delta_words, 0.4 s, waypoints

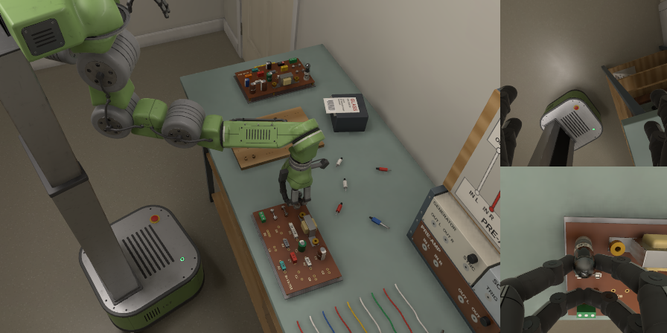R 115 1045 737, -7 100 -4, 37 -1 -93, 13, tips 18 -14 145, 18 16 146, -18 5 142, -18 -5 142. L -401 934 1537, 0 100 0, 100 0 -1, 126, tips 18 74 147, 18 -74 147, -18 -74 147, -18 74 147. Base. Camera 1124, -1 77 63, 100 1 0

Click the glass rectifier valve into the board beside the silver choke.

R left 2 down 13 tipleft 1 close 13t500527485i500460476m500472482r500527482 L right 1 tipaway 0 B500500500
